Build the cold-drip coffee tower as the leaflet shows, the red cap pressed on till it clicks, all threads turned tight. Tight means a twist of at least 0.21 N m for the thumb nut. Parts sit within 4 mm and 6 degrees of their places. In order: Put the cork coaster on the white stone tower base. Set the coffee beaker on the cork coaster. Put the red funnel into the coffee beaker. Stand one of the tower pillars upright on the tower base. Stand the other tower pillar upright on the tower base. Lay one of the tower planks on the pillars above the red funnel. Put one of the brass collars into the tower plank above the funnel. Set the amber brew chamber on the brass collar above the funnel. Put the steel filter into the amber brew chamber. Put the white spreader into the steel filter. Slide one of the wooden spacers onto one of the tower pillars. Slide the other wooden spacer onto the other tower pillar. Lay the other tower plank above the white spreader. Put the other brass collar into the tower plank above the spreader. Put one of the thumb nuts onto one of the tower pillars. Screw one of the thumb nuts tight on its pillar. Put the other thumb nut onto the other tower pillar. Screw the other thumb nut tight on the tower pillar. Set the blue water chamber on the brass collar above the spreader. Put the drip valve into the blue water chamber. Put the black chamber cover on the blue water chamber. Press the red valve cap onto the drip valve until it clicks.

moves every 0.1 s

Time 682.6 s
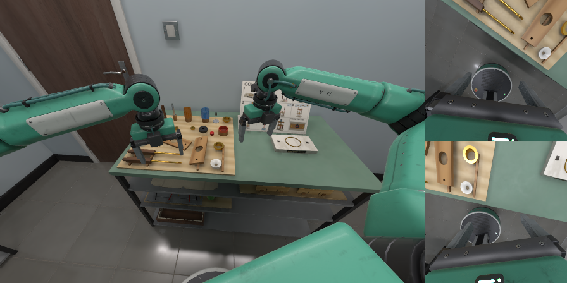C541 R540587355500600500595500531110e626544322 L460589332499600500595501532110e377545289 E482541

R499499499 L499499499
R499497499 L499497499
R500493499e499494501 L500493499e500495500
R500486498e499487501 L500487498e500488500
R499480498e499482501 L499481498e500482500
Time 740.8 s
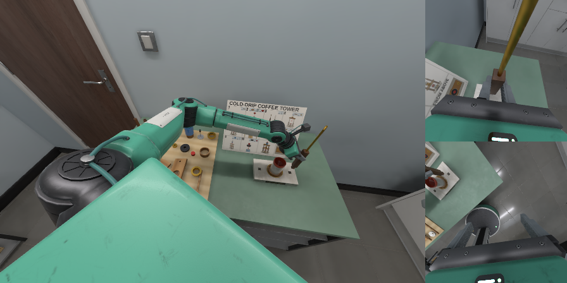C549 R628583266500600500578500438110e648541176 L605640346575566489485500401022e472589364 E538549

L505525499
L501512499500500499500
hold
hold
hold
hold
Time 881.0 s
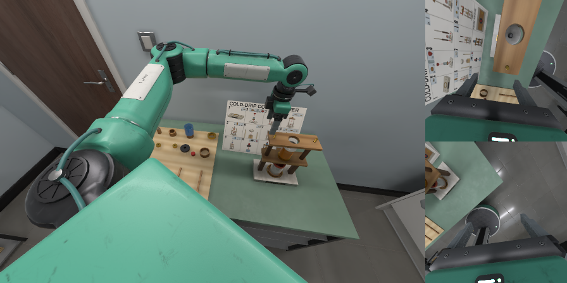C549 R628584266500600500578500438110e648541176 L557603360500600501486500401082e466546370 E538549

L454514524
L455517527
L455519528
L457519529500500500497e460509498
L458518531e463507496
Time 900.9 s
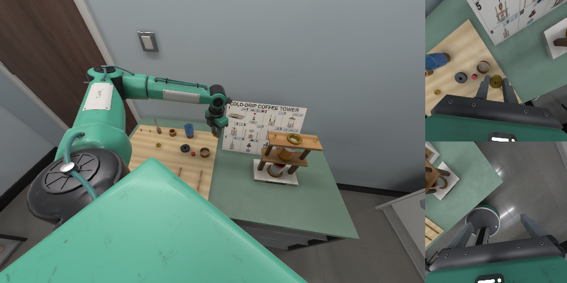C549 R628584266500600499578500438110e649541176 L507632377500600501565501424029e416559364 E538549

L543472487499483500500e539493514
L543472487499483500500e541492513
L543472487500484500500e542491511
Re500498502 L543472487500484500500e543489509
L543473488500484500500
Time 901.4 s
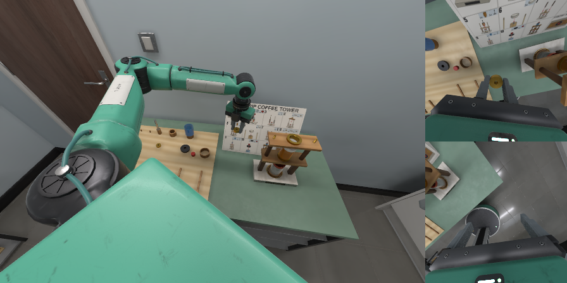C549 R628585266500600499578500438110e649541176 L531618370499600500585500448029e437555370 E538549

L544471488500484499500
L544471487500484499500
L543473487500483500500
L544474487500483500500e548485497
L545480487500483500500
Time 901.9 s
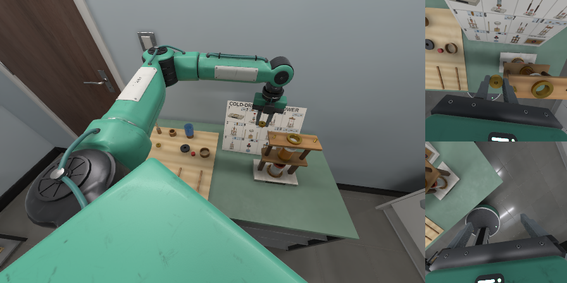C549 R628584266500600500578500438110e648541175 L553605364500600499596500474029e461548370 E538549

L547487486501482500500
L548495486501482499500
L549499487500482499500
L548501487500482499500e551499484
L547502487500482499500
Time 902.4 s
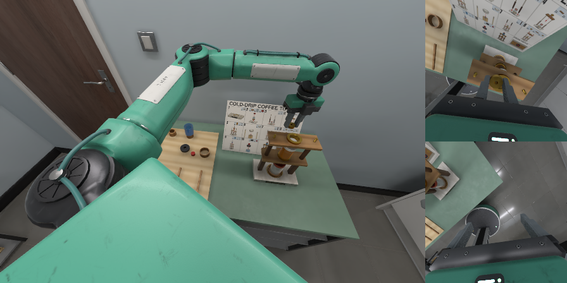C549 R628584266500600500578500438110e648540175 L581601356499600499599501510029e487545364 E538549

L546502487501482499500
L544502487501483500500
L533501491500488499500
L522501494500492499500
L509500498500495499500
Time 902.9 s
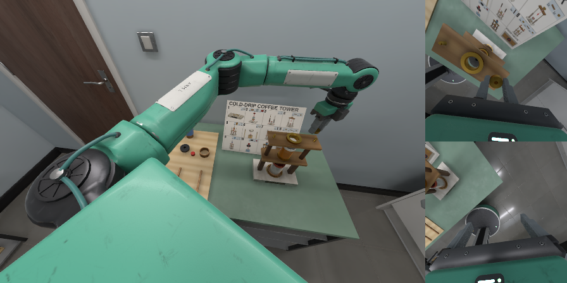C549 R628584266499600500578500438110e648540176 L601602350500600500594500535029e507547355 E538549

L501499499
L498499500
hold
hold
hold
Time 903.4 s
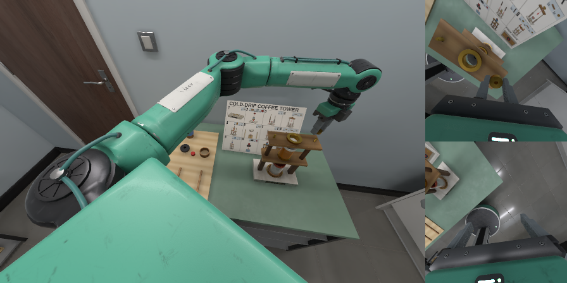C549 R628584266500600500578500438110e648540176 L603602350500600500593500538029e508547354 E538549

hold
L497499500
hold
hold
hold
L498500499
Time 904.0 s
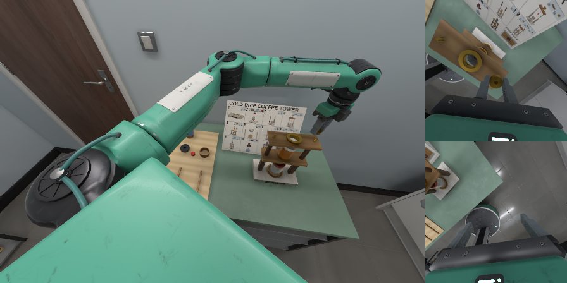C549 R628584266500600500578500438110e648540176 L602602350500600500593500538029e508547354 E538549

L499501497
L500502496
L500502495
L500502495e505499497
L500502495
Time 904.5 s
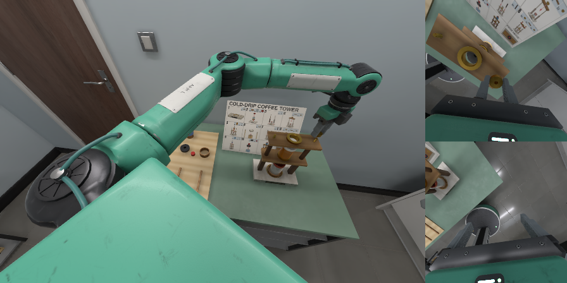C549 R628584266500600500578500438110e648541176 L603604348500600500593500538029e508547354 E538549

L501502495
L500503496
L500503498
L499503499
L498504499
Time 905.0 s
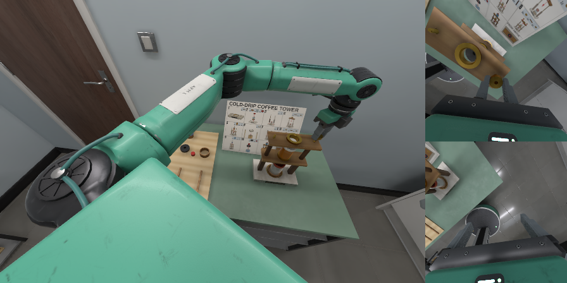C549 R628584266500600500578500438110e648540176 L604606346500600500593500538029e509548353 E538549

L498505500
L498505500
L498504500
L498504500
L498505500
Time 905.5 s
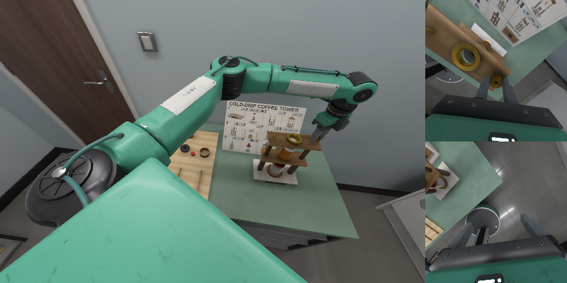C549 R628584266500600500578500438110e648540176 L604610346500600500593500538029e509550353 E538549

L498505500
L498499500
hold
hold
hold
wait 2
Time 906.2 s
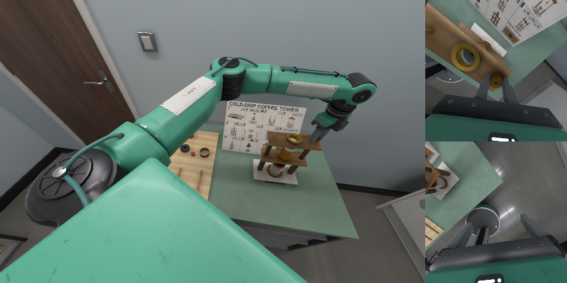C549 R628584266500600500578500438110e648540176 L604610346500600500593500538029e509550354 E538549

L499499500500504500490
L499499500501523500500
L498500499501544500500
L498500499501554500500e503502498
L498500500500556500500
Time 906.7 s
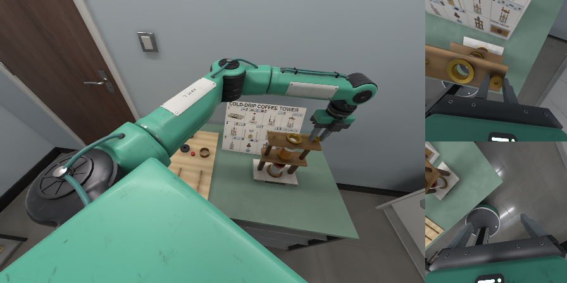C549 R628584266500600500578500438110e648540176 L604610346500600500599500484029e509551353 E538549

L498500500500556500500
L498500500501554500500e501503499
L498500500500540500500
L498500500500526500500
L498500500500520500500
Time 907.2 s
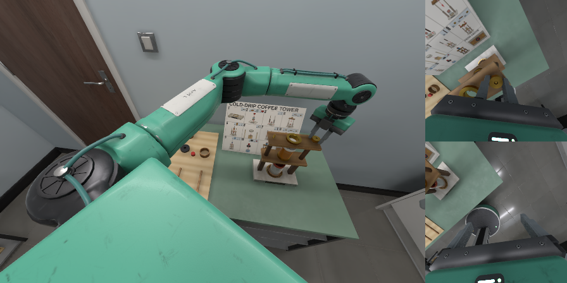C549 R628584266500600500578500438110e648541176 L604610346500600500556500417029e509553354 E538549

L498500500500519500500
L499500500500519500500e501499498
L498500500501521500500
L498500500501534500500
L498500500501547499500
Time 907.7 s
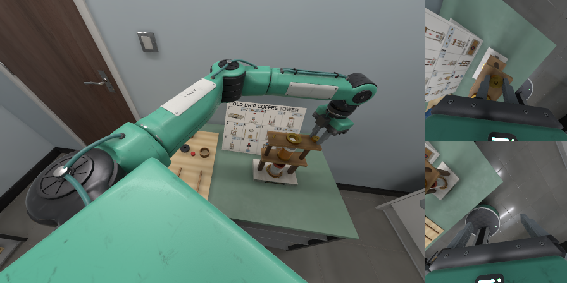C549 R628584266500600500578500438110e648540176 L604610346500600500515500401029e509552354 E538549

L499500500500554499500e501502499
L499500500501553500500
L499500500501540500500
L498500500501527500500
L498500501500520500500
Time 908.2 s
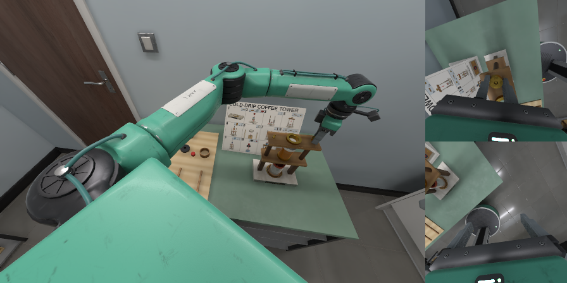C549 R628585266500600500578500438110e648541176 L604611346500600500439500421029e510554354 E538549

L498500501500518499500e502498499
L498500500501518499500
L498500500501521500500
L499500500501534500500
L499500500500548499500
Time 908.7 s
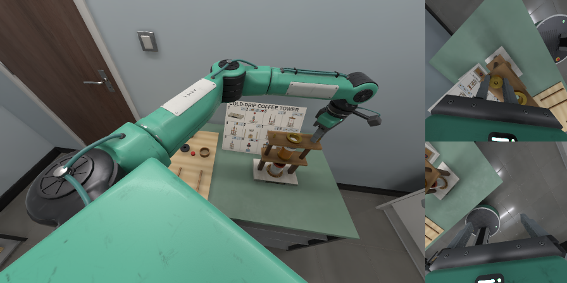C549 R628583266500600500578500438110e648540176 L604609346500600500411500454029e510552353 E538549

L498500500500554499500e502501499
Re501500502 L498500500501556499500
L498500500501556499500
L499500500501556499500
L498500500500556500500
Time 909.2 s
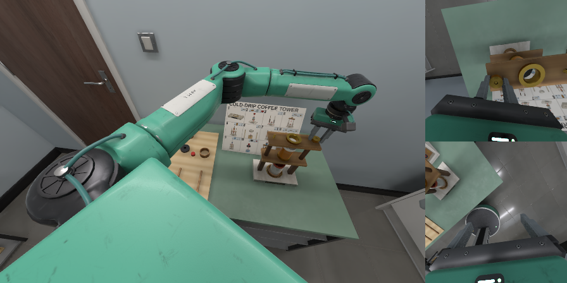C549 R628585266500600500578500438110e648541176 L604610346500600500415500552029e509553354 E538549

L498500500500556500500
L498500500500556499500e503501499
L498500500500552499510
L499500500500533500509
L499500500500512500500
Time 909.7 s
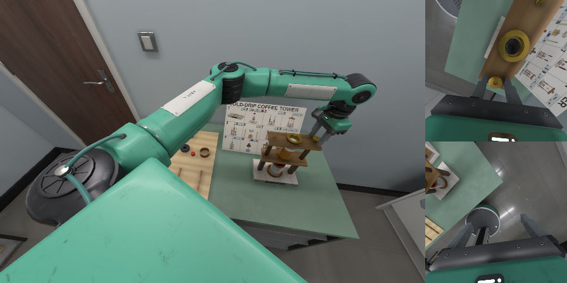C549 R628584266500600500578500438110e648541176 L604610346500600500488500599038e509554354 E538549

hold
L498498499500496500500
L498498499500477500500
L498498500500456500500e501500499
L498499500500446500500
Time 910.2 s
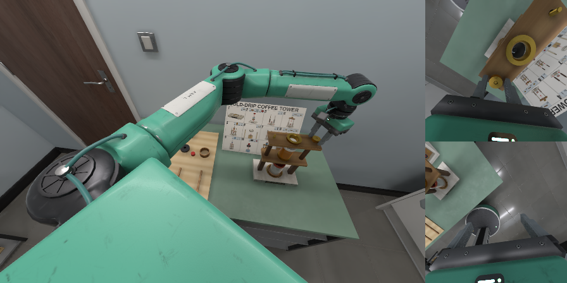C549 R628585266500600500578500438110e648541176 L604611346500600500458500591038e509555354 E538549

L498499500500444500500e503498498
Re500502502 L498500499500444500500
L499498500500444500500
L499498500500444500500
L498501500500444500500
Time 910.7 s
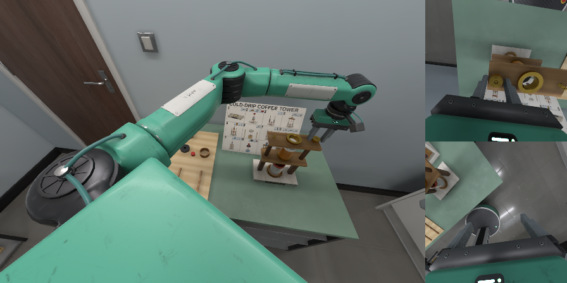C549 R628585266500600500578500438110e648541176 L604611346500600500400500509038e509553354 E538549

L498499500500444500500e503501498
Re500499502 L498499500499444500500
L499498499499444500500
L499498499500443500500
L498501499500443500500
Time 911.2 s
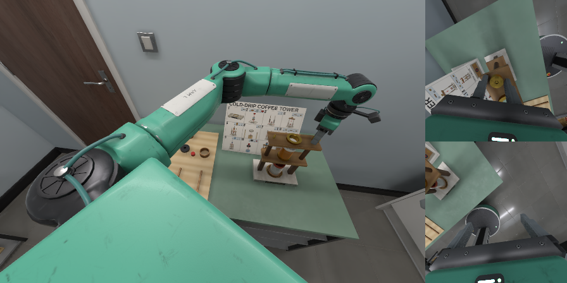C549 R628584266500600500578500438110e648540176 L604610346500600500442500419038e510553353 E538549

L498499500500444500500e501501499
L498499500499444500500
L498499500499444500500e503497498
L498499500500444500500
L499498500500444500500
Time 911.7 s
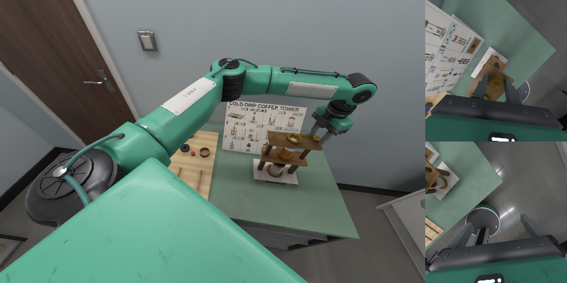C549 R628583266499600500578500438110e648540176 L604610346500600500540500409038e509551353 E538549

L499498499500444500500
L498499500500444500500e503499498
L498499500499444500500
L498499500499444500500
L498499500500444500500e501500499
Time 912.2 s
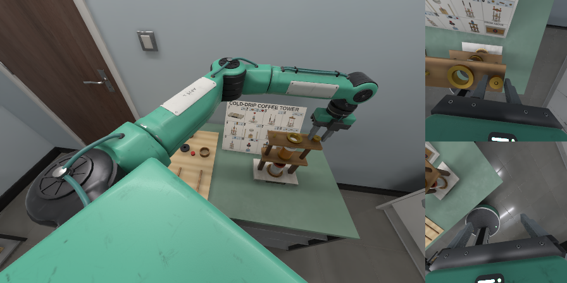C549 R628583266500600500578500438110e648540176 L604609346500600500599500489038e509551353 E538549

L498499500500444500500
L498499499500444500500e503496498
L498500499500444500500
L499498500500444500500
L499499500500447500500e502500498
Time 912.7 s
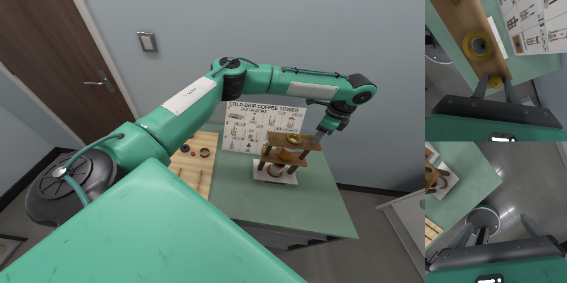C549 R628584266500600500578500438110e648540176 L604610346500600500560500580038e509551353 E538549

L498499500500467499500
L498499499500488499500
hold
hold
L499499500500501500462
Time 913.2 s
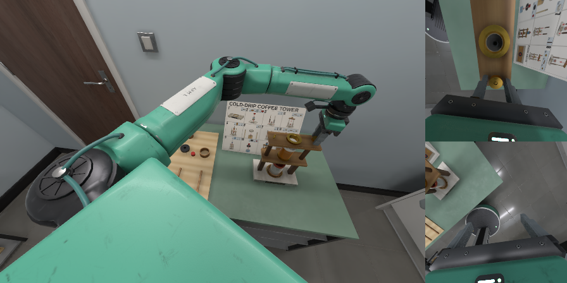C549 R628584266500600500578500438110e648540176 L604611346500600500534500594038e509550353 E538549

hold
L498499500500500500500
hold
L498499500500504500500
L498499500500523500500
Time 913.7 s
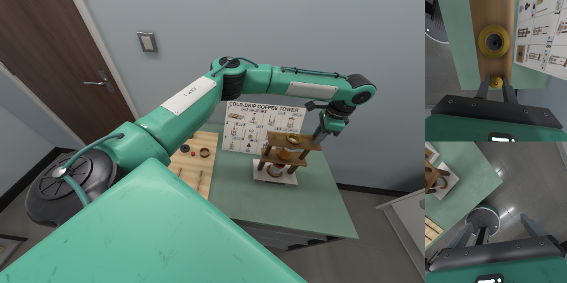C549 R628584266500600500578500438110e648540176 L604611346500600500536500593029e509550353 E538549

L498499500500544500500e504502498
L498499500500554500500
L499499500501555500500
L498499500501556500500e504503498
L498499500500557500500
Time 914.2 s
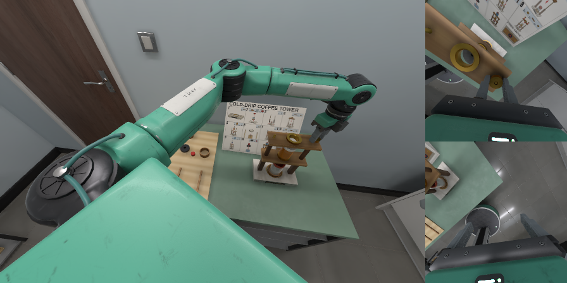C549 R628584266500600500578500438110e648540176 L604610346500600500596500527029e509551353 E538549

L498499500500557500500e503501498
L498499500501553500500
L498499499501541499500
L498499500500527500500
L499499500500520500500
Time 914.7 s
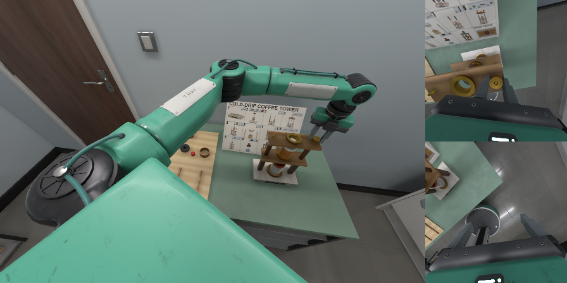C549 R628584266500600500578500438110e648540176 L604610346500600500585500447029e509552354 E538549

L499499500500518500500
L498499499501519500500e503498498
L498499499501521499500
L498499500500534499500
L498499501500548500500
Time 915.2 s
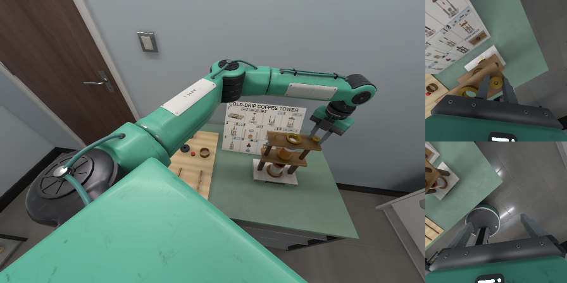C549 R628584266500600500578500438110e648540176 L604611346500600500554500416029e509553354 E538549

L498499500501555500500e504502498
L498499500501555500500
L498499500501556500500e503500498
L498499500501556500500
L499499500501556500500
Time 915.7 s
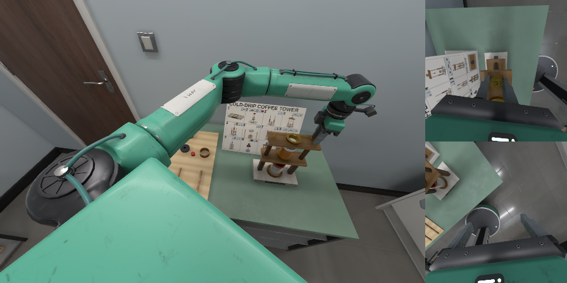C549 R628584266500600500578500438110e648540176 L604611346500600500456500410029e509553354 E538549

L499499500501557499500e504500498
L498499500501556499500
L498499500501556499500
L499499500501557499500e501501499
L499499500501557499500
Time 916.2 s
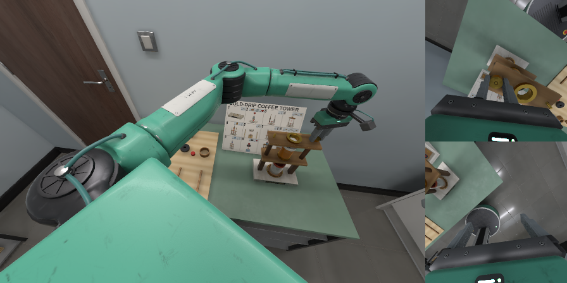C549 R628584266500600500578500438110e648540176 L604610346500600500400499493029e509553353 E538549

L499499500501556499500
L498499500500554499500e502501499
L498499500500541499500
L498499500500526499500
L499499500500520500500
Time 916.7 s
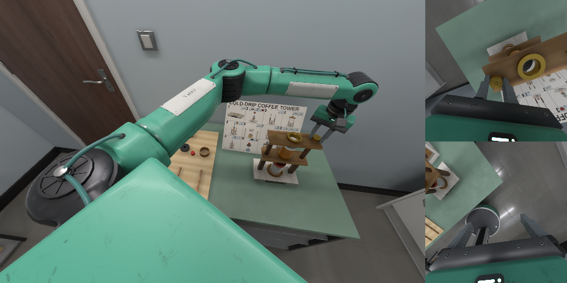C549 R628583266500600500578500438110e648540176 L604609346500600500427500568029e509552354 E538549

L499499500500518500500
L498499500500518499500
L498499500500521499500
L499499500500534500500e502500498
L499499499501544500510
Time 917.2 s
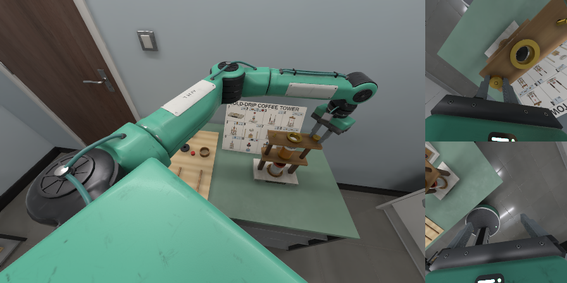C549 R628584266500600500578500438110e648540176 L604610346500600500463500593029e509554353 E538549

L498499499501531499509
L498499500500512499500
hold
L499499500500496500500
L499499499500476500500e502499498
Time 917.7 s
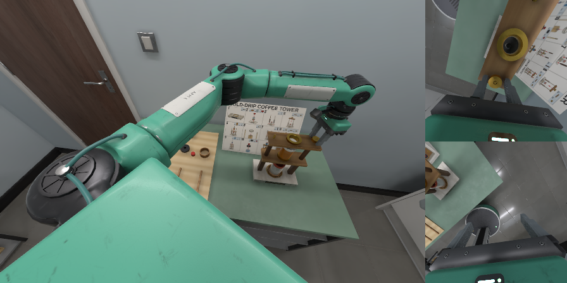C549 R628584266500600500578500438110e648540176 L604611346500600500489500599038e509555354 E538549

L498499499500456500500
L498499500500446500500e503498498
L498499500499444500500
L498498500499444500500
L498499500500443500500e504499498
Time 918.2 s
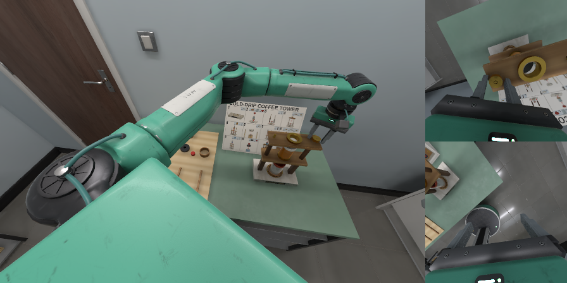C549 R628584266500600500578500438110e648540176 L604610346500600500413500550038e509553354 E538549

L498499499500444500500
L499499499500444500500
L499500500499444500500e503501498
L499499500499444500500
L498498500500444500500
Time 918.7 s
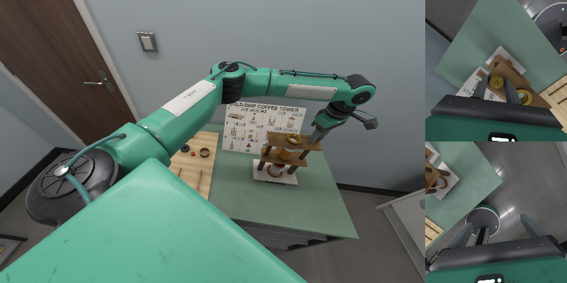C549 R628584266500600500578500438110e648540176 L604611346500600500413500451038e509554354 E538549

L498499499500443500500e503499498
L498499500499444500500
L498499500499444500500
L498499500500444500500e504499498
L498499499500444500500
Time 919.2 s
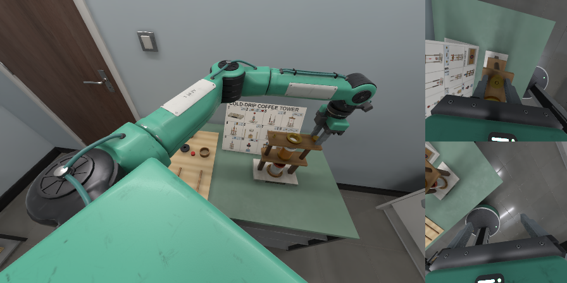C549 R628584266500600500578500438110e648540176 L604610346500600500499500400038e509552353 E538549

L499498499500444500500
L498499500499443500500e504499498
L498499500499444500500
L498499500500444500500
L498499500500444500500
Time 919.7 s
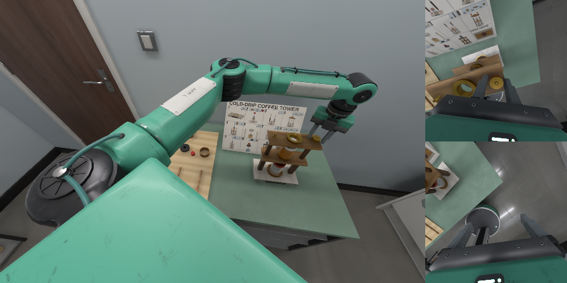C549 R628583266500600500578500438110e648540176 L604610346500600500586500449038e509551353 E538549

L498499499500444500500e503499498
L498499500499445500500
L499499500500445500500
L499499500500444500500e503498498
L498499499500443500500
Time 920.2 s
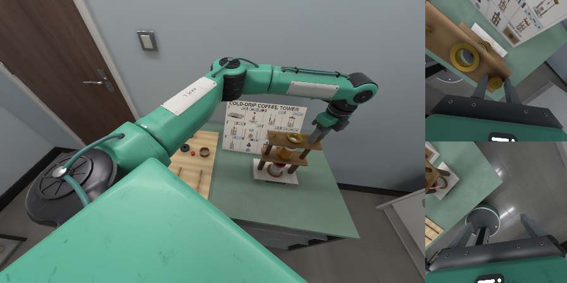C549 R628583266500600500578500438110e648540176 L604610346499600500587500548038e510551353 E538549

L498499500500444499500
L498500500500447499500e503500499
L499498500500468500500
L499498499500488500500
hold
